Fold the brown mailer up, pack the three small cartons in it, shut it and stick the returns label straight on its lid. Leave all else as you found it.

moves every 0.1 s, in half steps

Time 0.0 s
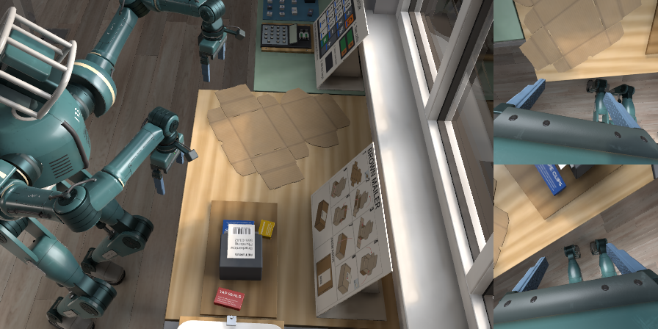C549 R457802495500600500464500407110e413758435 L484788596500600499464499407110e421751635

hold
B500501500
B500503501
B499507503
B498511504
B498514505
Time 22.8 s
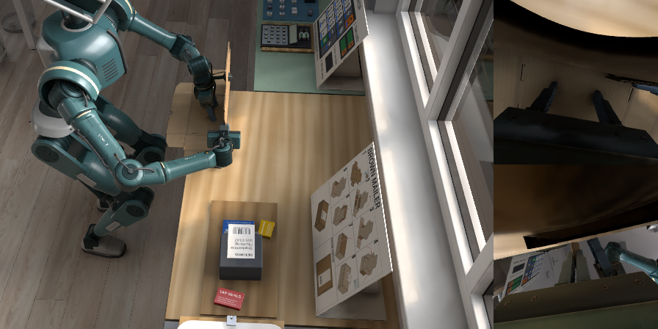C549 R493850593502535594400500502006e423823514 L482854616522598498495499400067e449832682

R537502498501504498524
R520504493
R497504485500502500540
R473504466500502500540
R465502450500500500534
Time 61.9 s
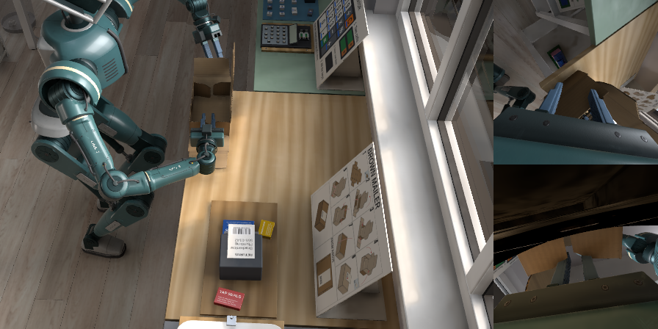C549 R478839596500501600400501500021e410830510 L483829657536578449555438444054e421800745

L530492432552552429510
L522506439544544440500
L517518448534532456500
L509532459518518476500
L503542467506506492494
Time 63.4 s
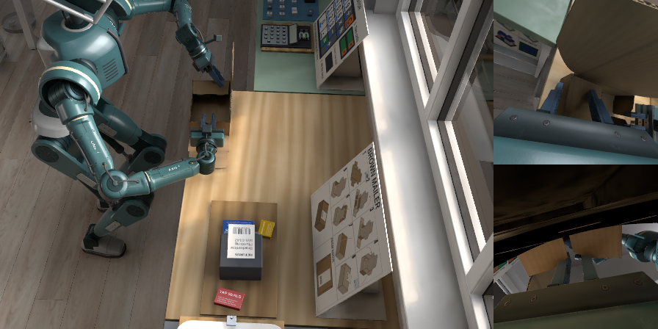C549 R478839596500500600400498500020e410830509 L489838637558576470500463407047e442810727

R494506498497498518500
R497506498
hold
R498506499
hold
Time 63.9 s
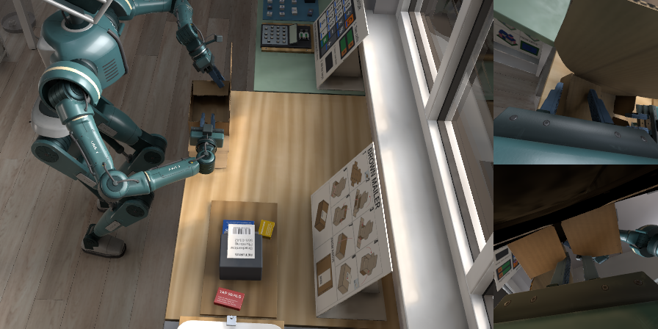C549 R478839595500502600400490500022e410829509 L489838637557577470500464407047e442810726

L500506500504500501500
L502522494520502500500
L504538488537502501497
L505536491542500502500
L502532501542500502490
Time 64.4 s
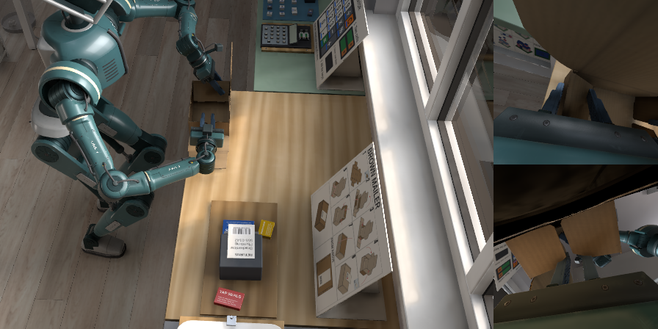C549 R478839595499501600400490500022e410829509 L489844636556582490500488401041e449811717

L501520508537500501500
L501516511533500500490
L501510518534500501490e520484470
L500504520533500500490
L501506521524498501500
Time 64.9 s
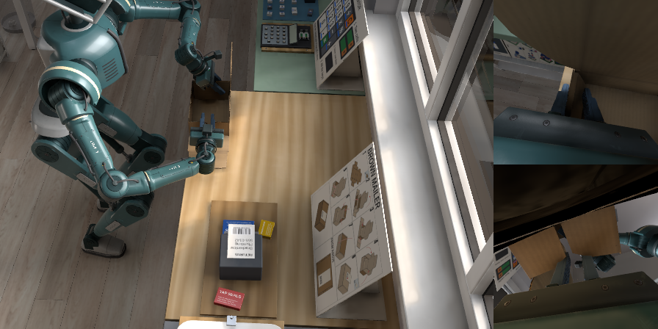C549 R477839595499502600400490500022e410829509 L489846638557581511499514401026e455808707

L501510518516498502490
L501510511510498503490
R500506500 L501508511506498502500
R500502500 L501508506496498502500
R500498500 L502510504488498503495
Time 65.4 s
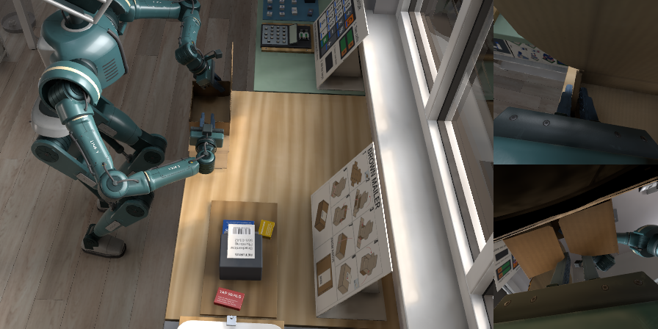C549 R477838595499502600401490500022e410829509 L489846640557582511499514401014e454808708

R500496500 L502514504486500502500
L502516504489500501500
L499516504494498501500
hold
L500508503
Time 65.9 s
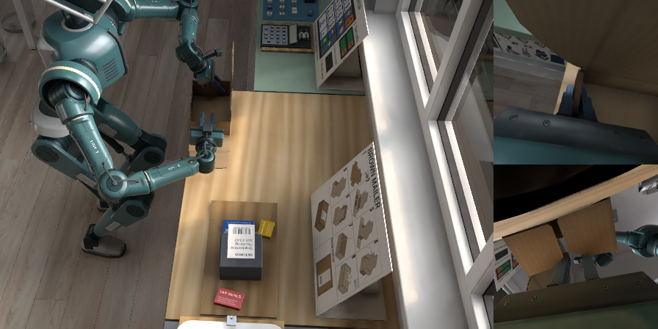C549 R477838595499502600401490500022e410828508 L489848640557582505499506400011e451810713

hold
L500508503503500502497
L502516501
L501524498504500501507
hold
L500516500504500501507
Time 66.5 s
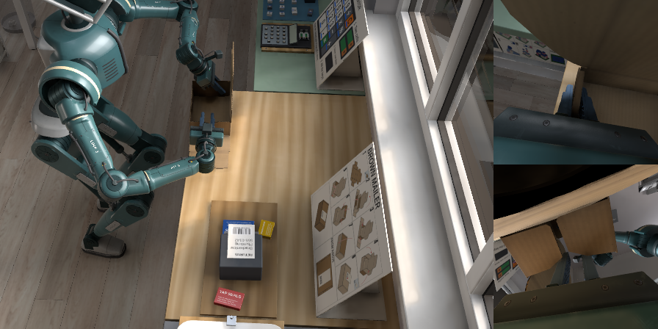C549 R477838595499502600401490500022e410828508 L489849640557582505499507400012e451810712

L500514500
L500516500503498502500
L498524499
L498530499
L498532499
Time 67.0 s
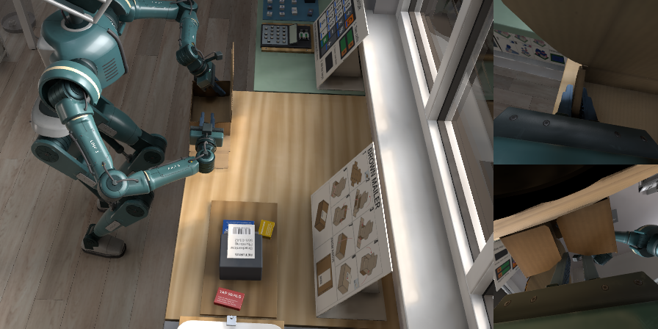C549 R477838595499502600401490500022e410828508 L489851640557582505499507400012e451811712

L499532502506500502510
L499532502
L499530502
L502532501
L502534501
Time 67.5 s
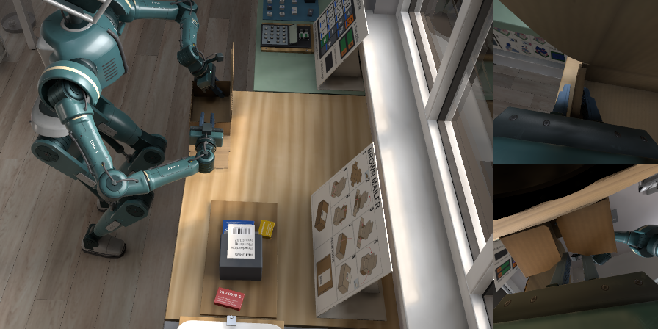C549 R477838595499502600400490500022e410828508 L489852640554584506499508400022e451812712

L503534500501498496497
L503532500501498496504
L502516497499498494500
L503498492496498492524e503496500
L505482486490498490500
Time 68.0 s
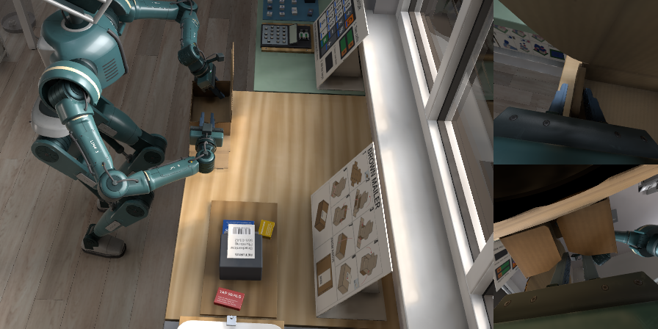C549 R477838595499502600401490499022e410829508 L489852640553585504499506400035e451811712

L505472484489498491500
L503478490
L501490496497500498500
hold
hold
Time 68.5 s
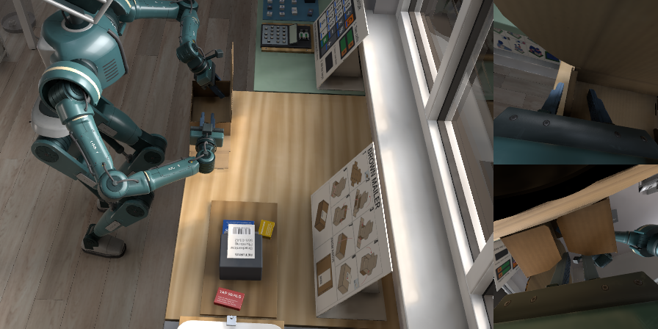C549 R477838595499502600401490500022e410828508 L489848637556583500499500400045e452810712

L498498506500498500493
L493496512500496500500
L495498514
R500498500 L500502510500498500493
R500490500 L501502506
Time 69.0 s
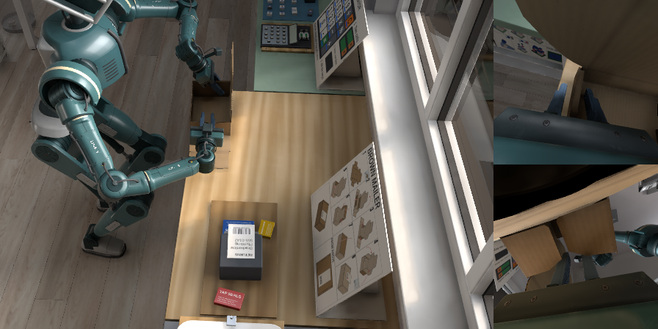C549 R477838595499502600401490500022e410828508 L488848640556583501501500400033e451810714

R501478496 L499500502500500500493
R500474470
R497480445497500500496 L500500500500502500493
R480500431489506501500e460462454 L500500497500504500500
R455520430477512500495 L495500496500508500493
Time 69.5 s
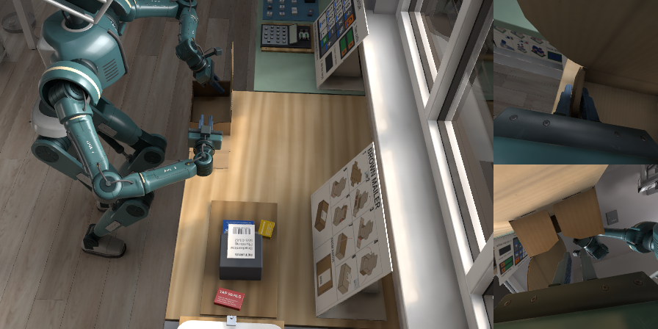C549 R476834585501506600401489502018e406823502 L488848640556583500500500400017e450810714

R440532424470514500500 L491500495500512500500
R437534421468514498496 L491502495500516500497
R437534418468514498500 L494502495500514500500
R436536416467514500500 L494502498500508500497
R438536414466516499500 L498502499500504500500
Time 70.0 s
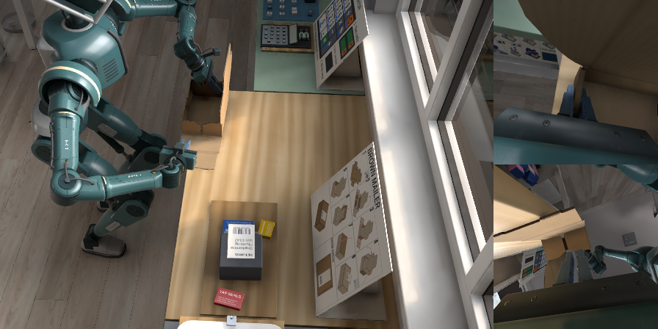C549 R458842563515534593402493519009e382804488 L486848639556583494489500401009e449810717

R443540416466516499497 L500502500
R467556424467514500500
R494570440472512501497
R508564470483508502500
R511546496
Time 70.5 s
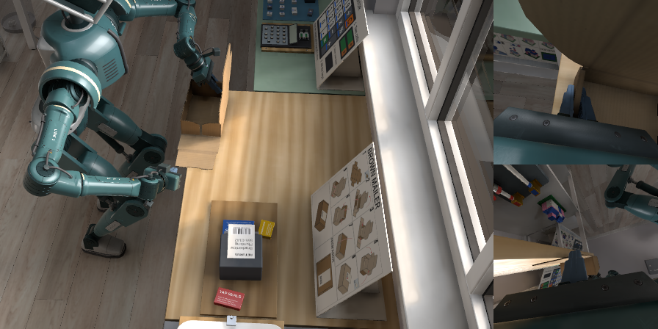C549 R451857546526557578405500532000e373792486 L486848639556583493489500401009e449810717

R509524505
R503508502498500499500
hold
hold
R506500528
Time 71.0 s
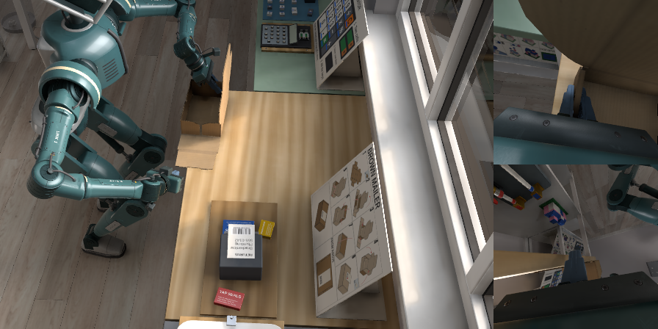C549 R452860547526558577405500532000e374794486 L486848639556583493489500401009e449810717

R511496551
R509476545
R505456526498498499510
R515440517491490488507
R529430515480482477515
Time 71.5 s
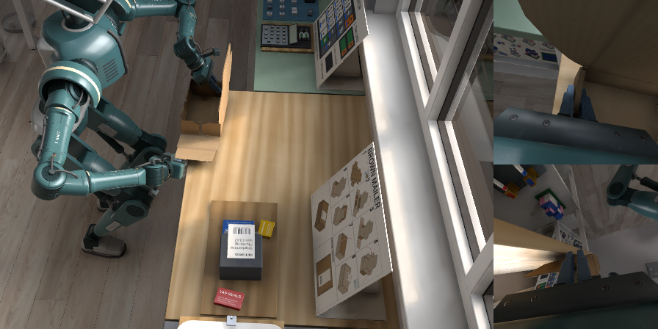C549 R455852556526559576404504529007e376795486 L486848639556583494488500401009e449810717

R537426521466470462500
R540426531455460450524
R544434541447454441500e561526509
R548444549444450434520e576528516
R550458553440446431500e587530524
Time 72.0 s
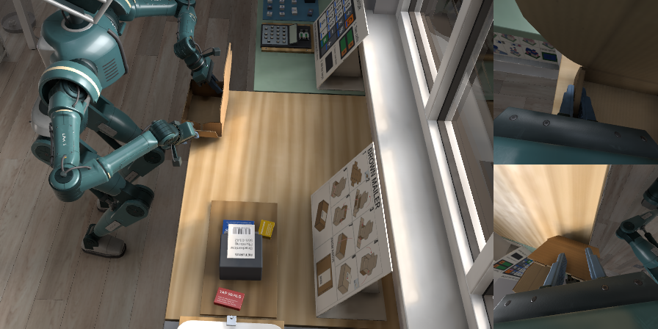C549 R465835564531574560412546488037e389800488 L486848639556583494489500401009e449810717

R551470555435444427517e593528534
R550480556438446427500e585524538
R546490558443450433509e575522537
R534506557452458445500
R524518554463468456500
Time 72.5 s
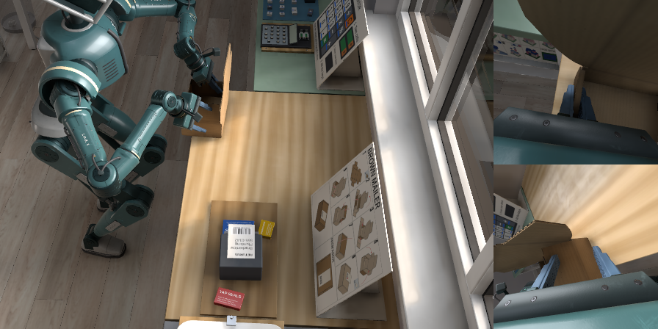C549 R479830581557574536478556420064e411807498 L486848639556583494489500401009e449810717

R513530543480482477500
R504540534493494492494
R501544521
R500542513498500503483
R500538507482500507500
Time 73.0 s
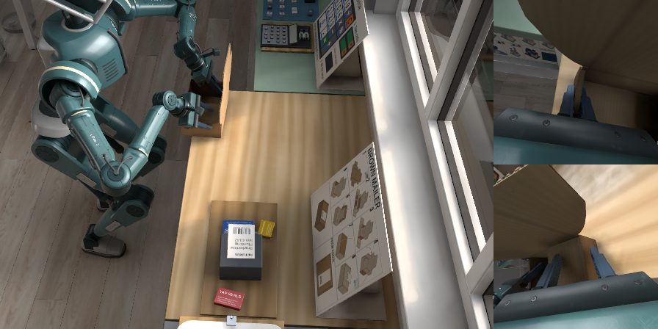C549 R481837589562570534491550414054e416814503 L486848639556583494489500401009e449810717

R500532503471500508500
R500518500478500506500
R501506498
hold
hold
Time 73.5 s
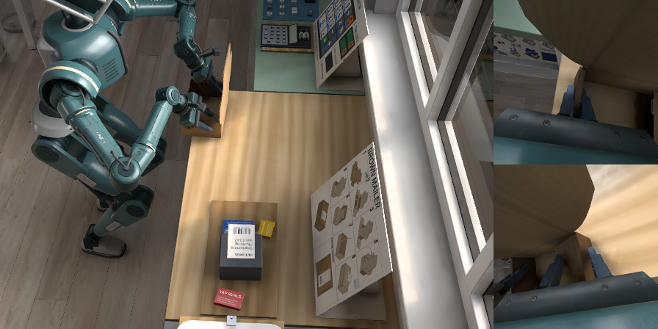C549 R481842589559577524490536407047e422814508 L486848639556583494489500401009e449810717

R502510501480500503500
R503518502461500505497
R503522502458500505500
R501522498461500505490
R500520493464500505500
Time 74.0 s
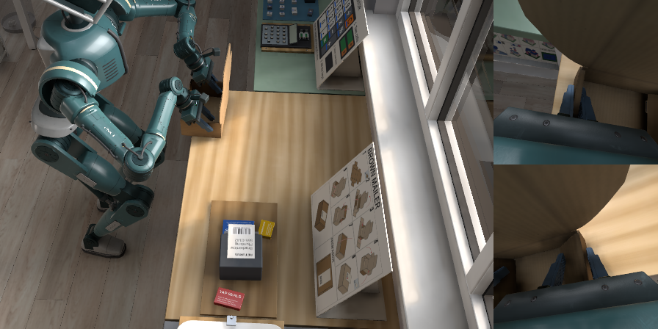C549 R481846589557582501489508401036e432812517 L486848639556583494489500401009e449810717

R499518489466500504488
R497512480465500503500e528476526
R497506480466500504489e530460523
R499508482476502504500e520468513
R499512479485502503490e508480503
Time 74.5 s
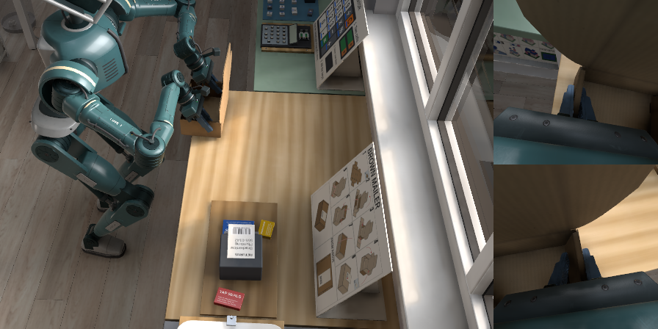C549 R481846587555581482490485402027e439806523 L486848639556583493489499401009e449810717

R499512479e506482502
R501510483486502505490e509480505
R500512487498502503500e500482493
R500514490506502502490e492490484
R500518493509502502500
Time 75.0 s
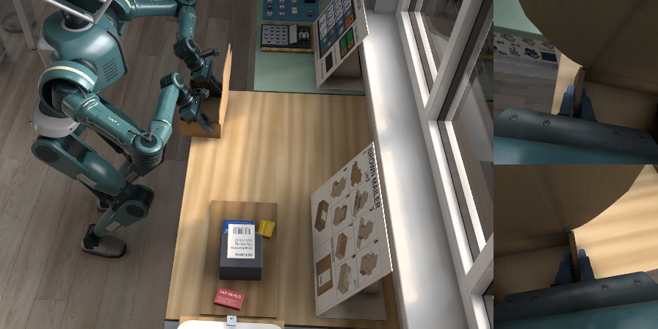C549 R480846585556582484490487401013e437801520 L486848638556583493489500401009e449810717

R501518496509502502500
R501514496504502501500
hold
hold
hold
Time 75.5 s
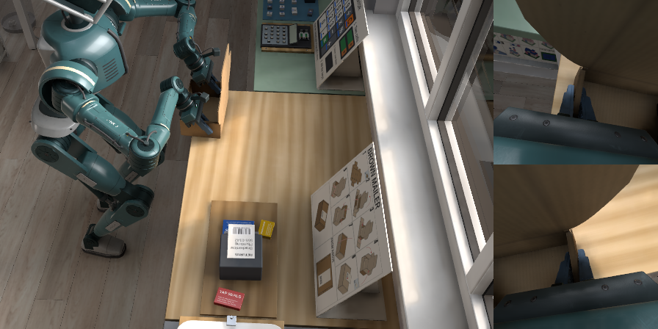C549 R480848585556582489489494401011e436802518 L486848638556583493489500401009e449810717

R501516498496500502497
R500524500496500502507
R500524500
R498522499493502502500
R498516499
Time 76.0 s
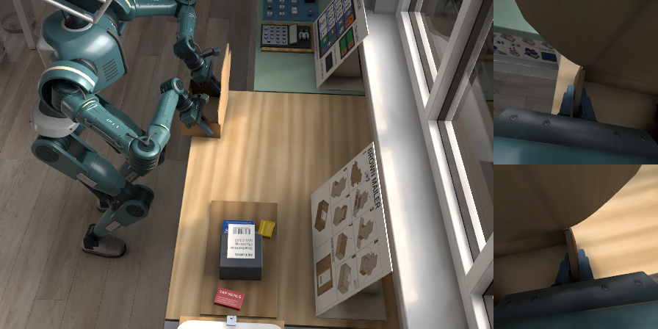C549 R481850585556582489490493401011e436803518 L486848639556583493489500401009e449810717

R500518500
R500524500
R500530500
R498534499
R498534499496502505510
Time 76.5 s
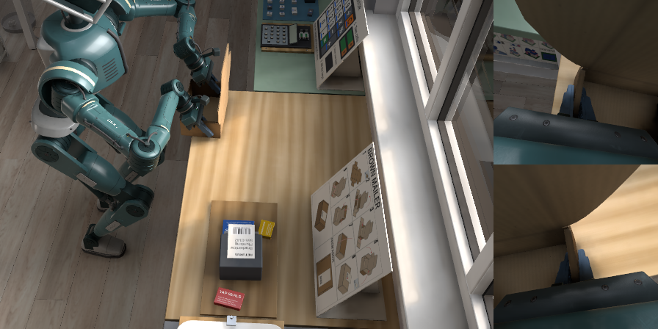C549 R481852585556582489490493401012e436804518 L486848639556583493489500401009e449810717

R498534499495502504503
R500532497
R501534498
R501536498
hold
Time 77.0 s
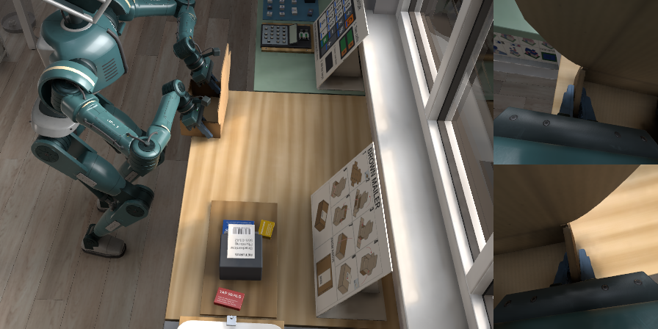C549 R480853585553584488490492401015e436804519 L486848639556583493489500401009e449810717

R503532500498502496511
R503516502502502494500
R504498508503502492524
R506484512507502490500
R505474516510502490500
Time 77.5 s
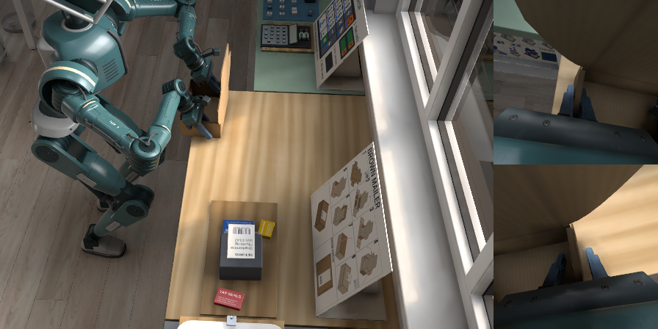C549 R480852587554584491490496401044e436804518 L486848639556583493489500401009e449810717

R503478510508500493500
hold
hold
hold
R492474501
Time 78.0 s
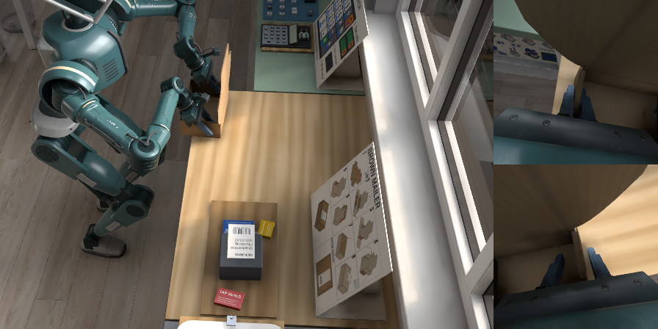C549 R481849588556583494489500401045e436803518 L486848639556583493488500401009e449810717

R479444501
R468416496
R459402484
R451410455499502502500
R450430424499504502505 L500500500
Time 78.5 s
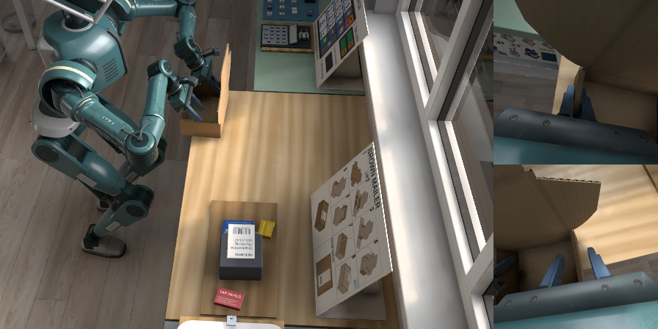C549 R473830586556583494489500401045e434793513 L486848639556583493488500401009e449810717

R463456398502516504500 L500498500
R479476383505530509512 L500496500
R500492376508544516500 L500492500
R515502373509556517508 L500490500
R521508375509560517500
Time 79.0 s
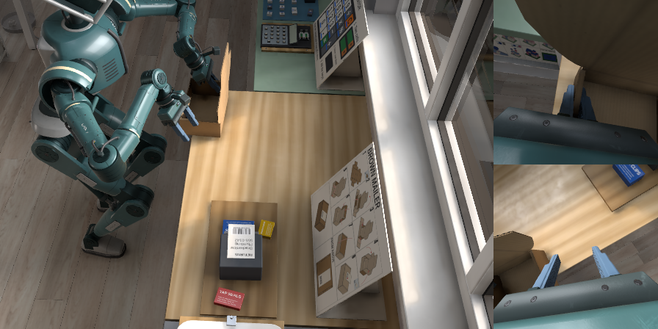C549 R467821553544588483459504409065e413789495 L486846639555583494488500401009e449809717

R521508375511560519507
R520506376511560519500
R520506376509560517507
R518506378512560514500
R519506381515558509507
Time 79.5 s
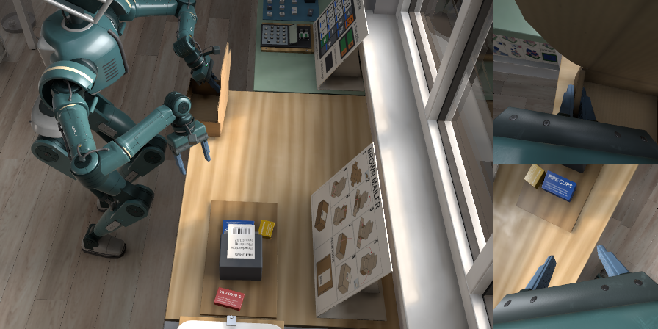C549 R472823519517596477416502446079e403789491 L486846639556583494488500401009e449809717

R519506381516558505500
R519506383518558503507
R519506383519558502500
R520506382519556502507
R521506387516554502500
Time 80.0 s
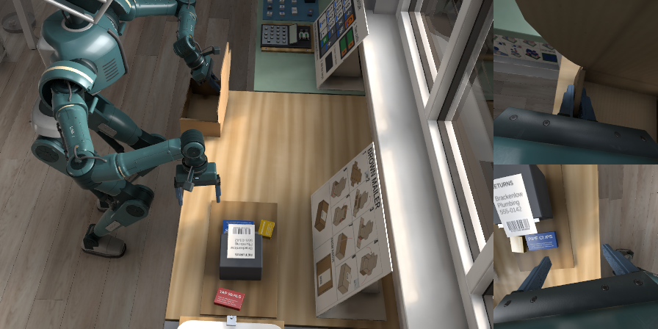C549 R476825487503599490400503499100e402789490 L486846639556583494488500401009e449809717

R521506395516550502503e537482514
R518504415512542501500e538480516
R513500437506530499500e537486518
R510500467503514500500e525492514
R506500489
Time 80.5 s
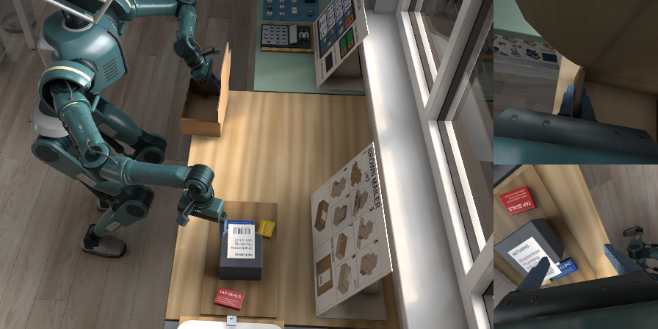C549 R479825467500600500405499532103e412785495 L486846639556583494488500401009e449809717

R503500500498500499500
hold
hold
B501497500
B502493501
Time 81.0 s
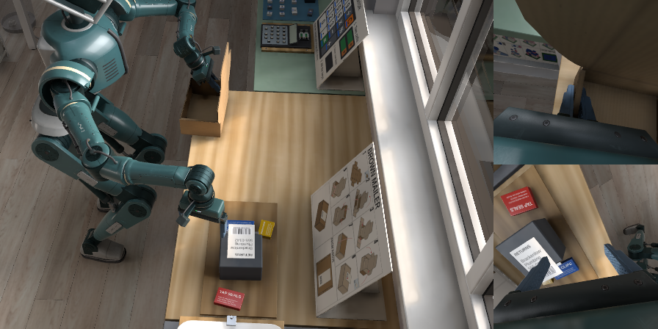C549 R480825467500600500405500532103e412785494 L486846639556583494488500401009e449809717

B504487503
B505481504
B507476504
B508472504
B509468505
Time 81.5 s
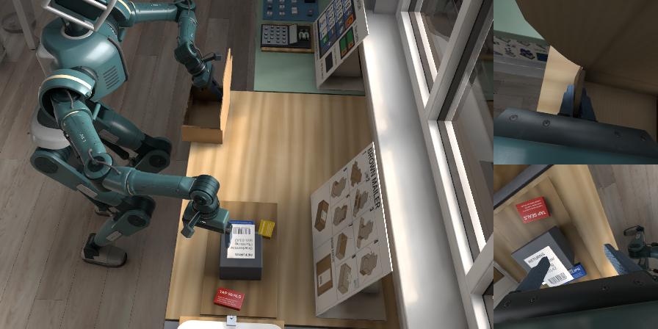C549 R484825457500600500405500531103e415785484 L488846629556583494490500401009e450809707

B509466506
B510465507
B510465507
B510465506
B510467506
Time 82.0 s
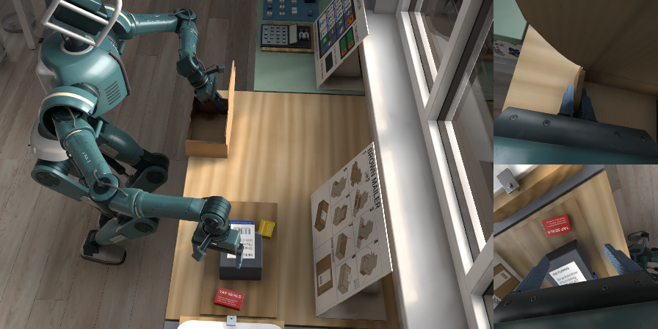C549 R491825442500600500404500529103e422785465 L491846614556583496492500400009e451809689

B509470505
B507474505
L500498500 B506478504
B505483503
B503489502
